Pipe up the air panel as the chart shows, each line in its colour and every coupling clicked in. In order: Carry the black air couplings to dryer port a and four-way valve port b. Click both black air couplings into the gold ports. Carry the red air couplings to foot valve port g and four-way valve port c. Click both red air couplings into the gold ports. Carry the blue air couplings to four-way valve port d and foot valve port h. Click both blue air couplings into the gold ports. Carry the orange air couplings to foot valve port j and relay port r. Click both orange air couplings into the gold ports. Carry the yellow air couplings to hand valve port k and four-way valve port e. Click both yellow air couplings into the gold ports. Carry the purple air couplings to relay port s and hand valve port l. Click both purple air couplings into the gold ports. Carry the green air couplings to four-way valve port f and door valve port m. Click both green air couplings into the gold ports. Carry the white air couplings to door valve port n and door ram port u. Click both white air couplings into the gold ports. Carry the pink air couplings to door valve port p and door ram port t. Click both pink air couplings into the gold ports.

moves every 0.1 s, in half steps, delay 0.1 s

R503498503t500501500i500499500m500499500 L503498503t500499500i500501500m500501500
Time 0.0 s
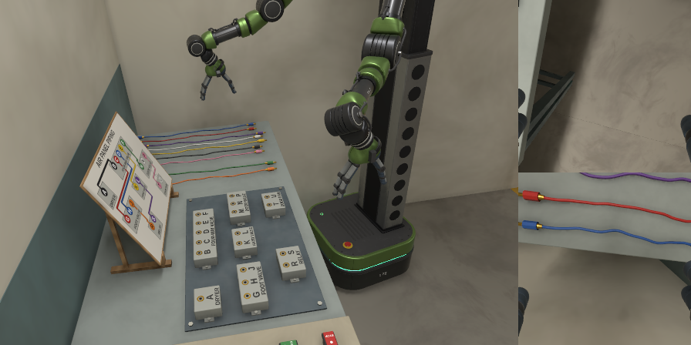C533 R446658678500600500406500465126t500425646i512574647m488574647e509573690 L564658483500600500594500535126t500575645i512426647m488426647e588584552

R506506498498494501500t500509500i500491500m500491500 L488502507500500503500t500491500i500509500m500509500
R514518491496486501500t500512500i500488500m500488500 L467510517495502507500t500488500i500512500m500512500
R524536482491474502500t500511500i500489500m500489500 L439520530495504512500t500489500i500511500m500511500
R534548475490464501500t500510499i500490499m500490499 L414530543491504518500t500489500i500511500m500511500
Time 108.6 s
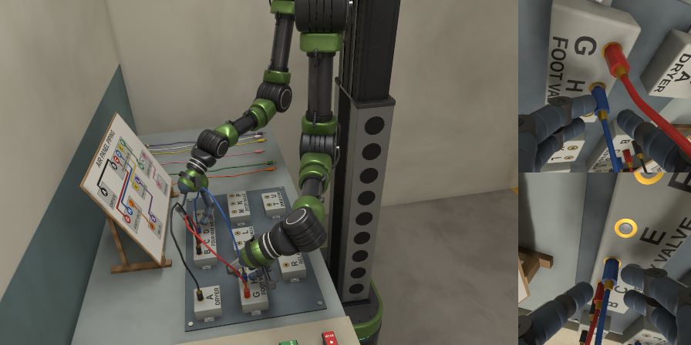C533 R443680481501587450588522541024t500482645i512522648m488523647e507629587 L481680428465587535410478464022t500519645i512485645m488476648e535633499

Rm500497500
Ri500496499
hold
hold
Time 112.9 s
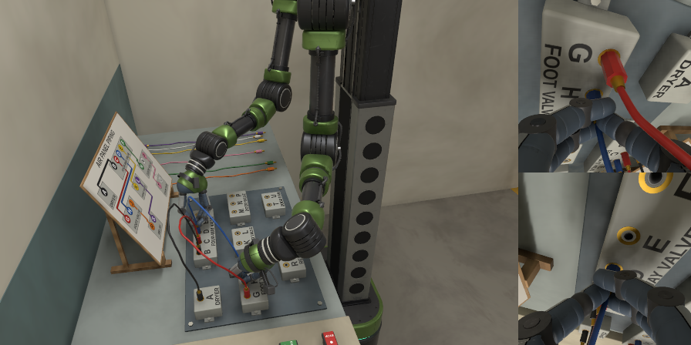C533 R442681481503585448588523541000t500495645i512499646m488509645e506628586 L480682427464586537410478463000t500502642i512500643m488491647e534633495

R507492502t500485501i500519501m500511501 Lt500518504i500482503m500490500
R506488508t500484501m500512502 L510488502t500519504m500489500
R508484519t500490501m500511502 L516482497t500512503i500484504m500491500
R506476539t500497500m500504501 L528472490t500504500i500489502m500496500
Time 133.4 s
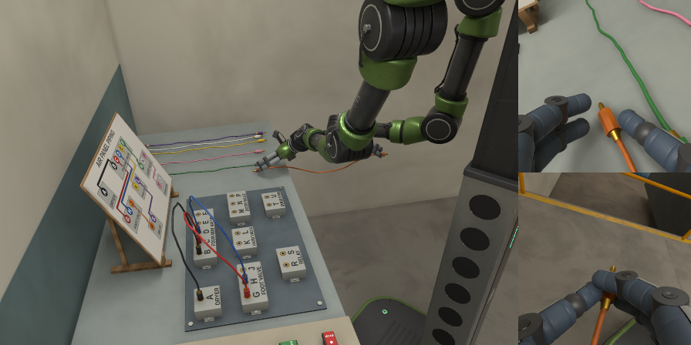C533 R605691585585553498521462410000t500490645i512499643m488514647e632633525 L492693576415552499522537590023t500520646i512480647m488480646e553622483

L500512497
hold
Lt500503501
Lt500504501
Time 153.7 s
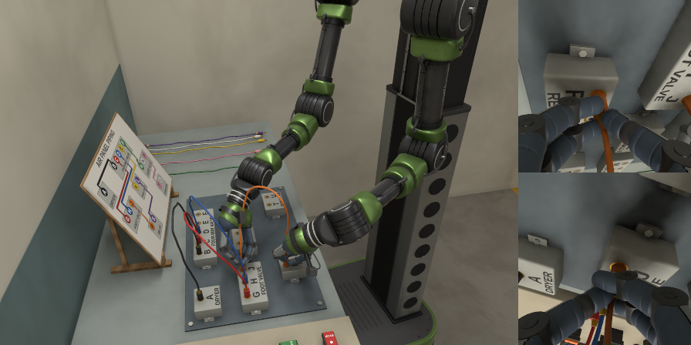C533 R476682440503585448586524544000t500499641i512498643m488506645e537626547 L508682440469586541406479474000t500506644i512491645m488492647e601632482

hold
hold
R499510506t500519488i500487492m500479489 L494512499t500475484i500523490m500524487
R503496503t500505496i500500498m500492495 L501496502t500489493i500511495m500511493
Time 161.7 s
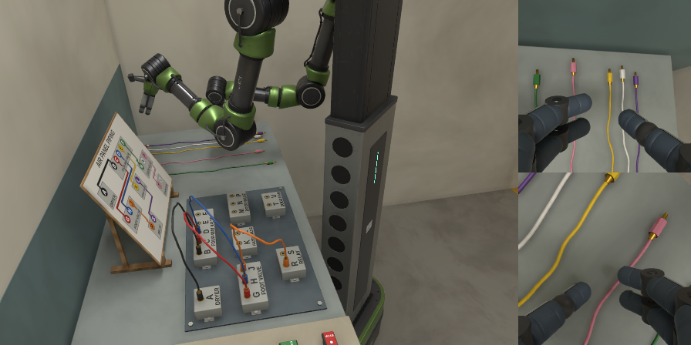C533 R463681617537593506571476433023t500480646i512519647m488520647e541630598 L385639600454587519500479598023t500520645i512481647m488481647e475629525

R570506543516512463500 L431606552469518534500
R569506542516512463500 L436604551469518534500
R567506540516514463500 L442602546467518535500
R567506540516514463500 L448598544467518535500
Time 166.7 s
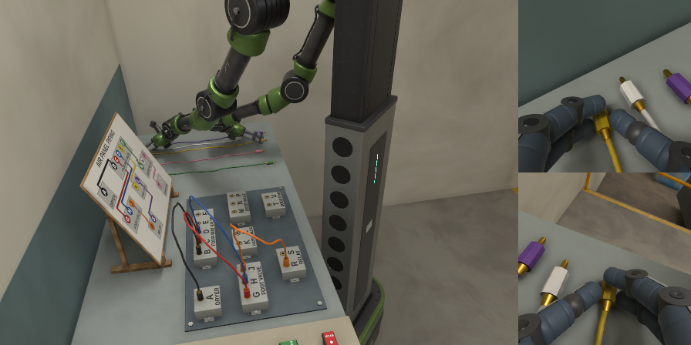C533 R489696635584552513536463414006t500489644i512507647m488516647e527626602 L366696619415552502524537590007t500513645i512493647m488485647e460616548

Rt500521489i500484491m500479491 Lt500476488i500516491m500521491
Rt500523487i500484491m500476489 L503502497t500476486i500516491m500524489
Rt500521488m500475489 Lt500479488m500525488
Rt500519489i500490494 Li500510495m500526488
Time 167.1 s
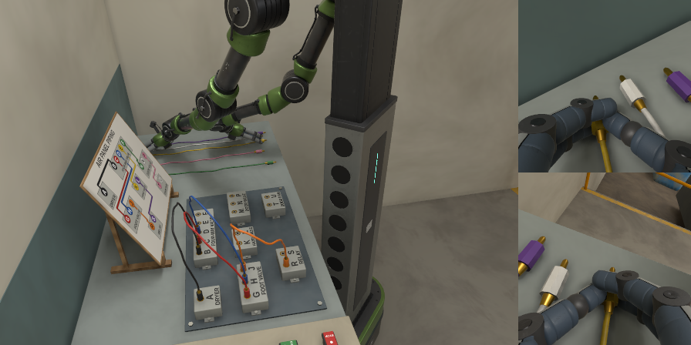C533 R490696635584552513536463415000t500493643i512499642m488515647e527626602 L366696619415552501524537589000t500507643i512501642m488484647e460616548

Lt500482490i500509495m500527487
Rm500475488
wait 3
R503494497 L503494497
R502482499 L505482496
R500464497 L509464495500500497500
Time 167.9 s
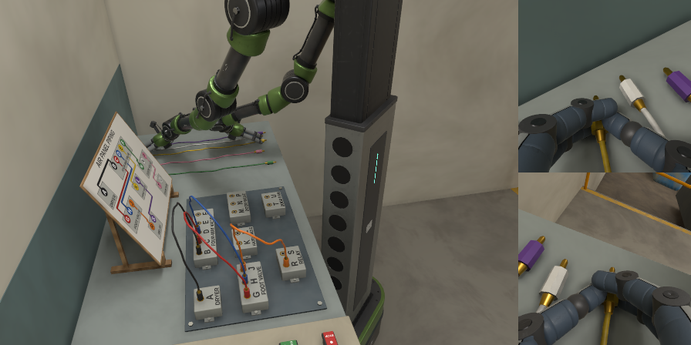C533 R490696635584552513536462415000t500493643i512498642m488515647e528626602 L366696619415552501524538589000t500507643i512502642m488485647e460616548

R498448494501500504500t500514494i500494497m500478491 L514442491502498496500t500487494i500505497m500523489
R498446494497500513500t500508497i500499499m500483493 L520440486505494488500t500493498i500501500m500519492
R499458493495500522500t500505498i500501500m500485494 L523450481510486478500t500496499i500499500m500517493
R501474492493498532500t500506498 L525466477516482469500i500499500m500516493
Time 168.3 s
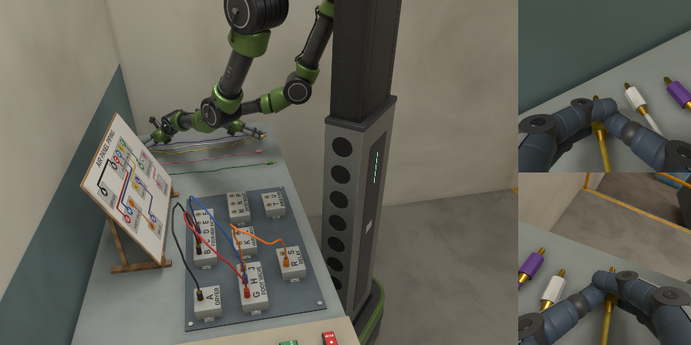C533 R489691635584553513537463415000t500493643i512499642m488515647e531627601 L368691618416554501525537590000t500507643i512501642m488485647e465621542

R502486490492498538500 L528478471516478463500t500494498
R504490489492496540500 L534482466519478461500
R507488486492496540500 L542482463521478459500
R510486484492496540500 L549476456521478459500
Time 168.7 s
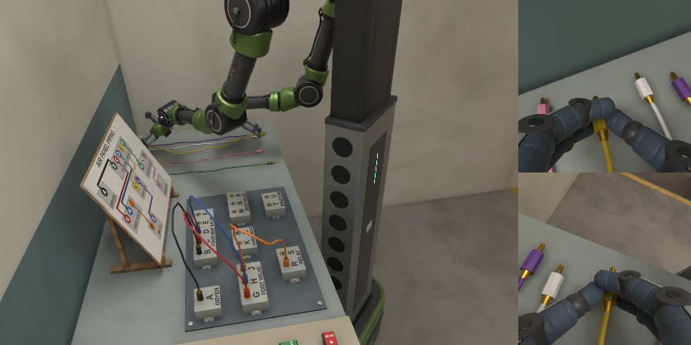C533 R489687633571570511545468417000t500491644i512500643m488515647e542631600 L372686614428569498520524595000t500509644i512500643m488485647e468623538

R513482484491494542500 L555472451522478461500
R513480484491494542500 L562468443522478461500
R514478483491494542500 L568466438525478461500t500491496i500502499m500516493
R515476480491494542500 L573462428526478463500t500488494i500504498m500518492
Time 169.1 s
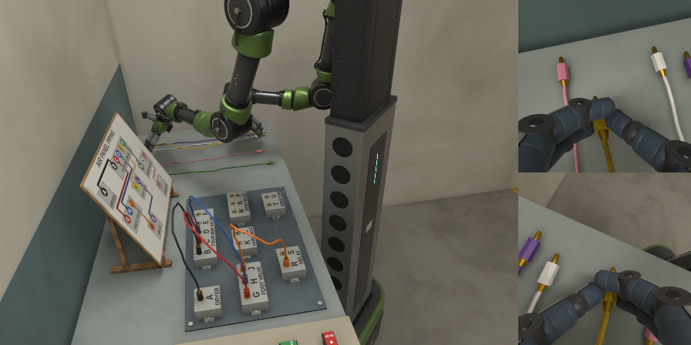C533 R490685631553584509554475420000t500491644i512500643m488515647e555633598 L381682606445584500512508599000t500509644i512500643m488485647e473627530

R514476476489492540500 L578458419527476464500t500485493i500506497m500520491
R511476473488492539500 L583454409527476467500t500484492i500507497m500522490
R507478471488490539500 L588452403527476470500t500482491i500508496m500524489
R500482469488490536500 L590450399528474471500t500480489i500510495m500526487
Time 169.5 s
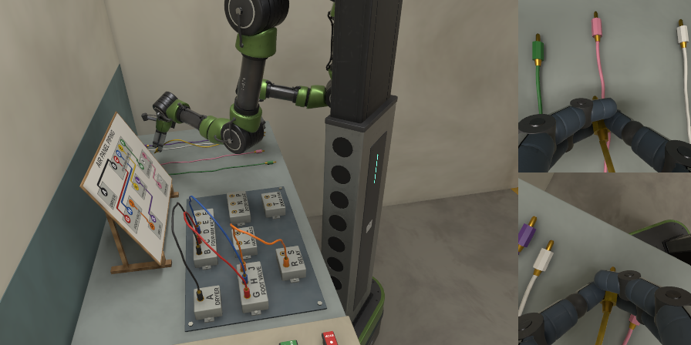C533 R491682628532594506562483423000t500491644i512500643m488515647e569633596 L393676594462592507500492600000t500508644i512501642m488485647e482631520

R493486467487488534500 L592452395527472473500i500509495
R481490461487488532500 L590454393525472474500m500527487
R466492456486486530500 L588460393524470472500
R456492453487486529500 L580468402521470472500
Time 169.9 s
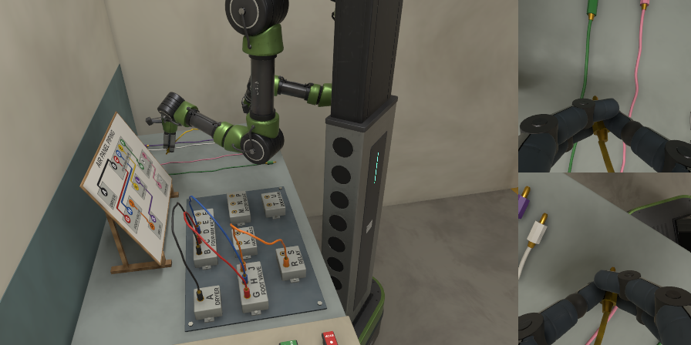C533 R490680622514599500569491428000t500491644i512500643m488515647e578632594 L408669578475595517483478596000t500508644i512503642m488485647e498633508

R452490454488484526500 L567478418517474473500
R459492464490488519500 L549488441509480480500
R474494478 L530494467505488488500
Lt500486493i500504497m500523489
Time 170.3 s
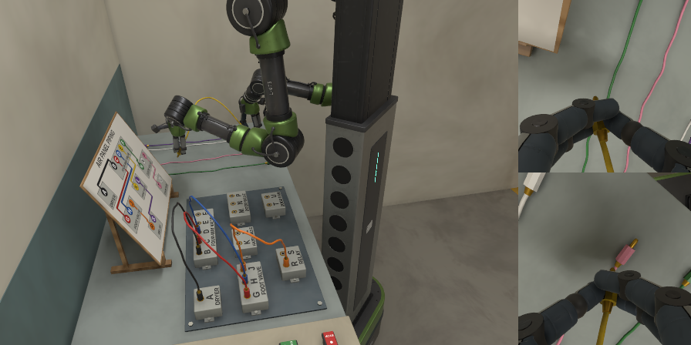C533 R483678616501600495575496433000t500491644i512500643m488515647e580632594 L418665565485596524467472590000t500508644i512503642m488485647e511632502

L505500496t500492497i500501500m500519492
Lt500495498i500498501m500516493
Lt500494498
R502498499501500502500
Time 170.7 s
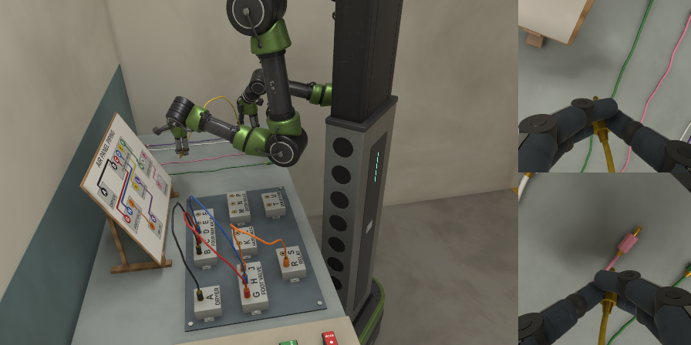C533 R480678614498600493576497435000t500491644i512500643m488515647e580632594 L421664563488596525463472589000t500509644i512501643m488485647e513632502

L502498499
hold
hold
hold
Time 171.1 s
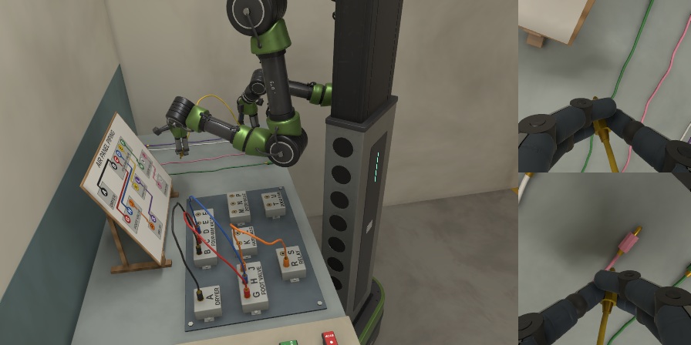C533 R480678614497600493576498435000t500491644i512500643m488515647e580632594 L421665563488596525463472589000t500509645i512501643m488486647e513632502

hold
B500500501
B500498507
B500495518
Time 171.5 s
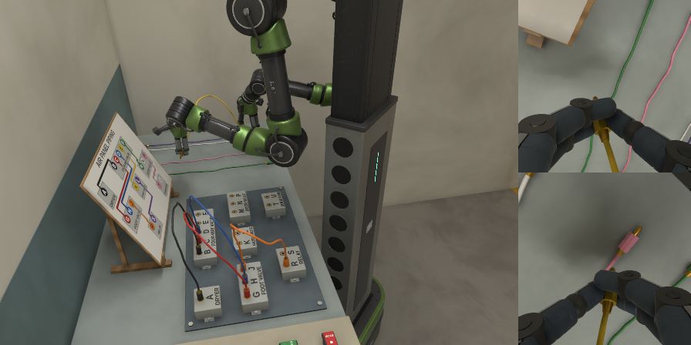C533 R480678614497600493576498435000t500491644i512500643m488515647e580632594 L421664563488596525463472589000t500509645i512501643m488486647e513632502

B500492531
B501490543
B501487554
B501484563
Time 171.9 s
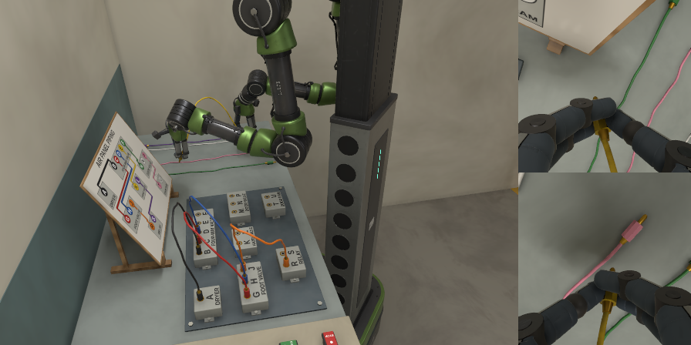C533 R476678611498600493581498441000t500491644i512500643m488515647e577632599 L421664555486596524456472585000t500509645i512501643m488486647e518632501

B501482570
B502481575
B502481579
B502480580
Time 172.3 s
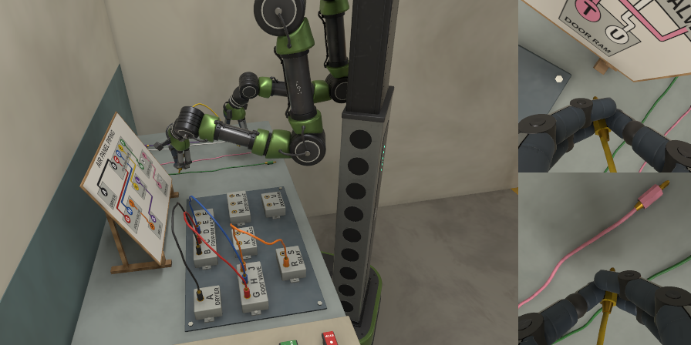C533 R467678602499600493591498458000t500491644i512500643m488515647e568632610 L424664536481596520440472575000t500509645i512501643m488486647e530632503

B502480580
B502481577
B502483571
B502484564
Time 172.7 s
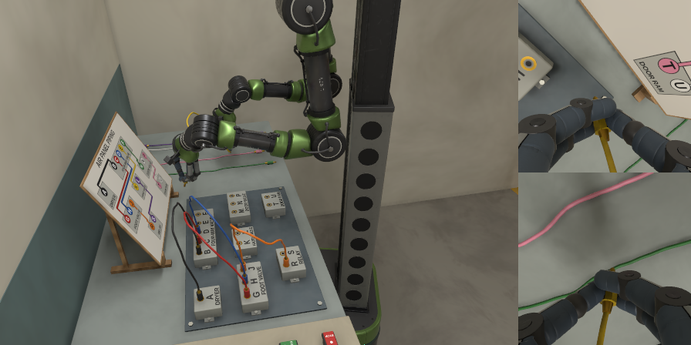C533 R460678591501600493597498478000t500491644i512500643m488515647e556632621 L431664518478596516426472561000t500509645i512501643m488486647e543632507

B501486556
B501489546
B500492534
B500495521
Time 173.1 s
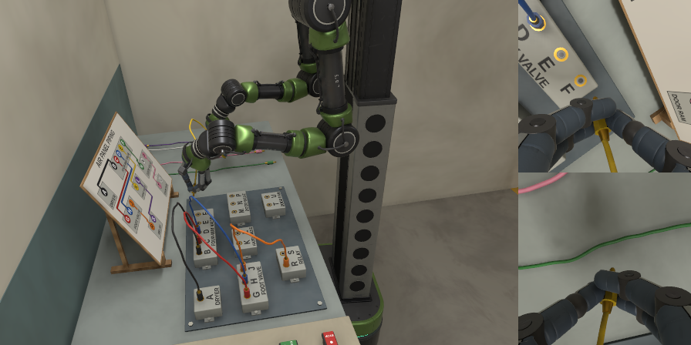C533 R455678579502600493600498497000t500491644i512500643m488515647e545632626 L441664502475596511415472546000t500509645i512501643m488486647e551632512

B500498509
hold
hold
R497496474494496502500 L512502490506496498500
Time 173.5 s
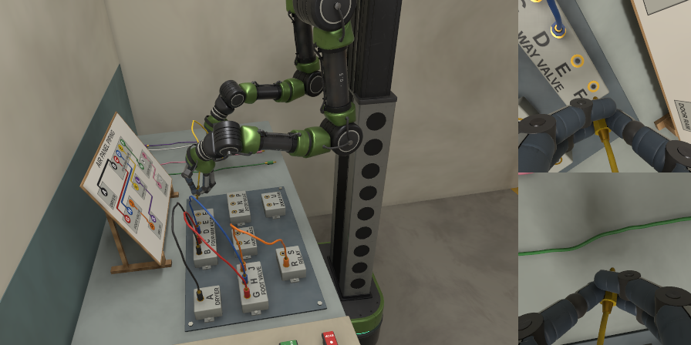C533 R454678576502600493600498501000t500491644i512500643m488515647e543632627 L443664499474596510414472542000t500509645i512501643m488486647e553632513

R492492447490492503500 L526504478513490494500
R485486411482486507500 L543506464522482489500
R480484386478482508500 L555506451528478487500
R478484370475480511500 L563504445530474486500
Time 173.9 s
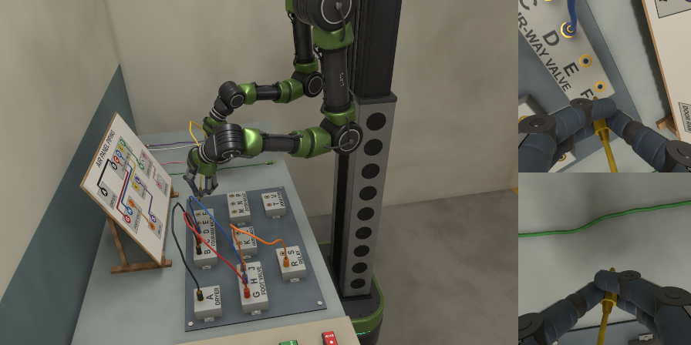C533 R453677570501599489600500504000t500491644i512500643m488515647e540632626 L446665496476596515411472537000t500509645i512501643m488486647e553631515

R475484364474478509500 L566502442530472486500
R477486363474478509500t500510496i500497499m500483493 L566502442528472487500
R478488365474478509500t500512494i500495498m500481492 L566502445529470488500
R480490363474478509500t500515493i500493497m500479491 L565504443526470491500
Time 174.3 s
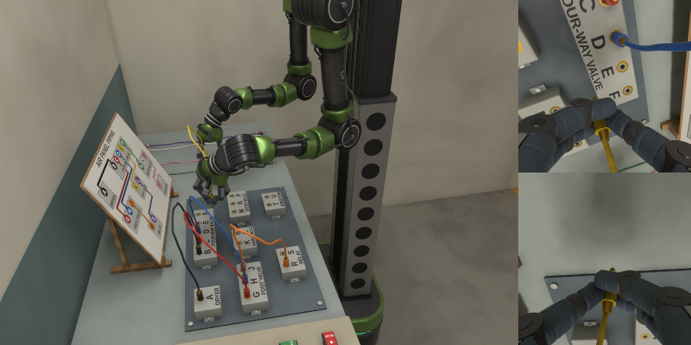C533 R449675548498597476599506516000t500492644i512500643m488515647e532633621 L456666487480594528405475519000t500509645i512501643m488486647e553631519

R481494362474478509500t500517491i500492495m500477489 L563506445525468492500
R480496360475478508500t500519490i500490495m500475488 L559512443522468495500
R481500359476478509500t500519489i500490494m500474487 L555518444520466496500
R483504361478478508500 L549526441518464500500
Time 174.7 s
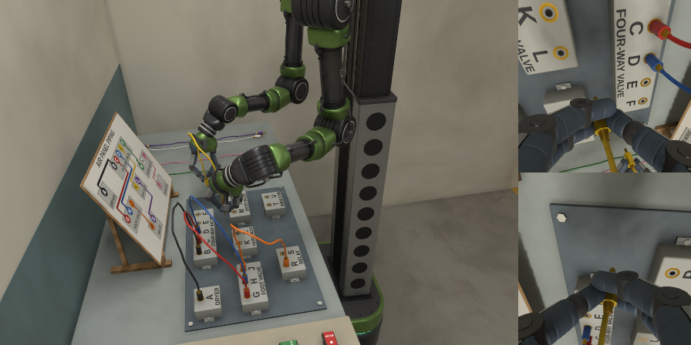C533 R446674529497593464596512525000t500493643i512499642m488515647e524633613 L465666480479591537403477502000t500509645i512501643m488486647e550631523

R485508364477480506500m500473487 L547534440515462503500
R488510380481484505500 L539538444511464504500
R489510400483486504500 L531536450507468505500
R495508429 L522528464503476503500t500491496i500501499m500517493
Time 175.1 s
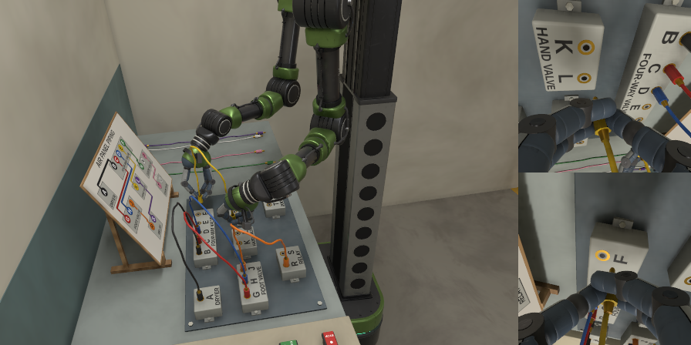C533 R442675504499588452592520535000t500493643i512498642m488515647e515631602 L473672469470586541405478477000t500509645i512501643m488486647e547631526

R497504453491494502500 L516522476501484502500t500492497i500501500m500516494
R501502476t500516492i500493496m500475488 L508512488500490500500i500500501
Rt500511496i500497499m500479491 Li500500501
Rt500505499i500501501m500484494 L503500500
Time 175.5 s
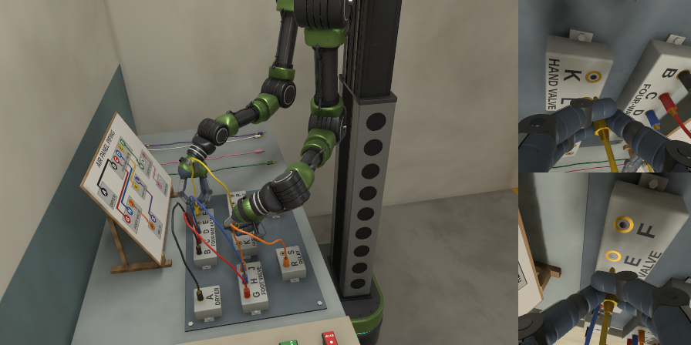C533 R441676494500585448590523537000t500493643i512498642m488515647e512629597 L475676464464585539409477467000t500509645i512501643m488486647e545631527

R501498502
Rt500507497
Rm500485494
hold
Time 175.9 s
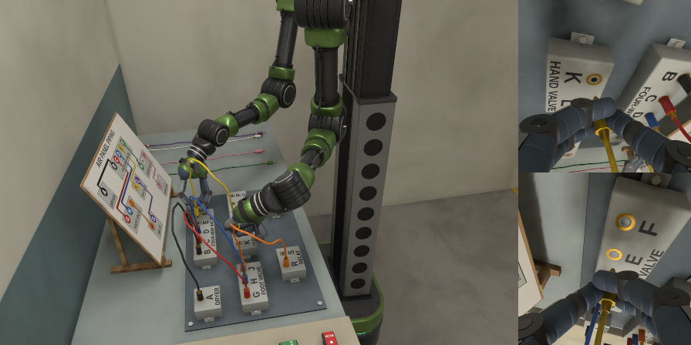C533 R441676493500585447590523538000t500491645i512499643m488514647e511629597 L476676463464585539409477466000t500510645i512501643m488486647e545631528

hold
hold
R503498503 L501498504
hold
hold
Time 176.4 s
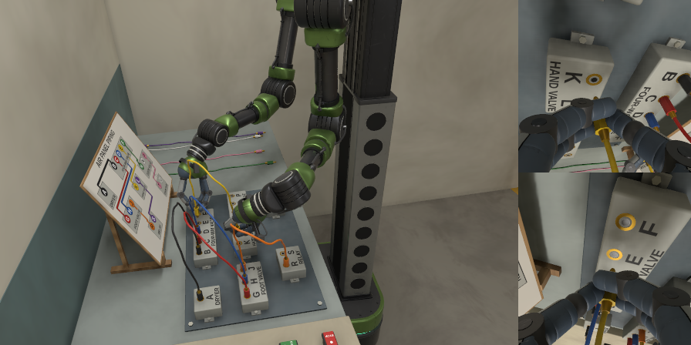C533 R441676493500585447590523538000t500491645i512499643m488515647e511629597 L476676463464585539409477466000t500510645i512501643m488486647e545631528

hold
R500506500500502497500 L502508499498506504500
R499514498500504497500 L502516496495512507500
R499518498500504497500 L503522495495512507500
